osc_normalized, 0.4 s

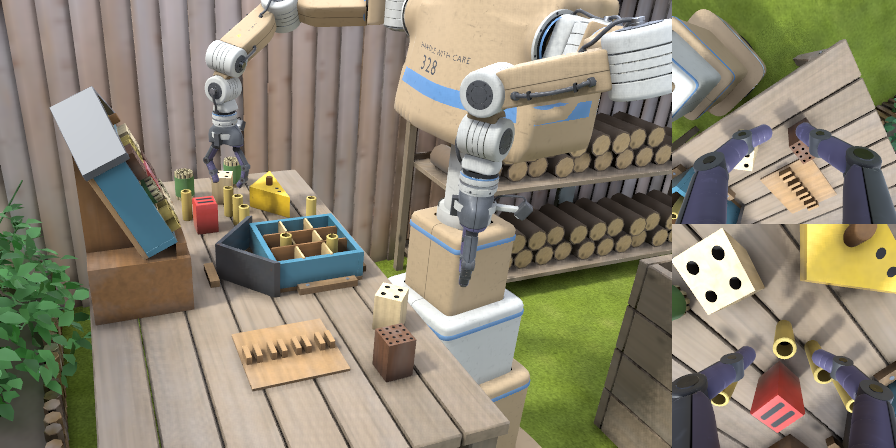R 428 -416 99, -1 1 -100, -58 81 1, 54, tips 0 -35 146, 0 35 146. L 301 333 191, 1 0 -100, 64 77 0, 22, tips 0 20 146, 0 -19 147. Base. Camera 960 1008 715, -46 -77 -44, -87 50 4

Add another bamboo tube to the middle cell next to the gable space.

[0.000, -0.005, -0.004, 0.000, 0.000, 0.000, 0.14, 0.000, 0.000, 0.000, 0.000, 0.000, 0.000, 0.000, 0.002, -0.001, 0.000, 0.000, 0.000, 0.65, 0.000, 0.000, 0.000, 0.000, 0.000, 0.000, 0.000, 0.000, 0.000]
